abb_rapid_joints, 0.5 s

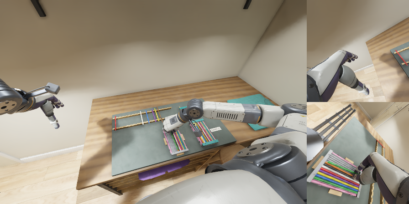R joints 18 76 -44 127 76 -48 -34, 373 -257 856, 9 -12 -99, 29 95 -9, 0, tips 14 35 125, 17 51 126, 7 44 71, -9 41 64, -21 40 58. L joints 88 55 -80 118 61 -82 64, 546 201 1069, 0 0 -100, -100 0 0, 96, tips 15 12 123, 21 -106 124, 4 -106 125, -13 -107 122, -28 -104 102. Torso joints 717. Base. Camera 124 -34 1430, 64 -30 -71, -42 -91 0
T_ROB_R: MoveAbsJ [18.5,76.4,-44.4,126.8,75.5,-47.7,-34.5], vmax, fine, tool0;
T_ROB_R: g_MoveTo 0.0;
T_ROB_R: Set_thumb [14.5,35.1,125.2];
T_ROB_R: Set_index [16.6,51.4,125.6];
T_ROB_R: Set_middle [6.5,43.9,71.4];
T_ROB_R: Set_ring [-9.5,40.5,63.9];
T_ROB_R: Set_little [-21.2,39.8,57.6];
T_ROB_L: MoveAbsJ [88.5,54.5,-79.6,118.1,60.5,-81.6,63.8], vmax, fine, tool0;
T_ROB_L: g_MoveTo 96.0;
T_ROB_L: Set_thumb [15.1,12.0,123.1];
T_ROB_L: Set_index [21.1,-105.6,124.2];
T_ROB_L: Set_middle [4.0,-106.2,125.3];
T_ROB_L: Set_ring [-12.5,-106.9,121.5];
T_ROB_L: Set_little [-28.1,-104.4,102.2];
Set_torso [717.1];
Set_base [0.0,0.0,0.0];

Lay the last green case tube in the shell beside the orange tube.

T_ROB_R: MoveAbsJ [17.9,76.8,-44.3,127.2,74.2,-47.0,-31.2], vmax, fine, tool0;
T_ROB_R: Set_thumb [14.9,39.3,124.1];
T_ROB_R: Set_index [17.1,49.2,125.3];
T_ROB_R: Set_middle [6.5,43.8,72.2];
T_ROB_R: Set_ring [-9.5,40.5,63.7];
T_ROB_R: Set_little [-21.0,39.8,57.6];
T_ROB_L: MoveAbsJ [88.5,54.6,-79.6,118.1,60.5,-81.7,63.8], vmax, fine, tool0;
Set_base [0.0,-0.1,0.0];
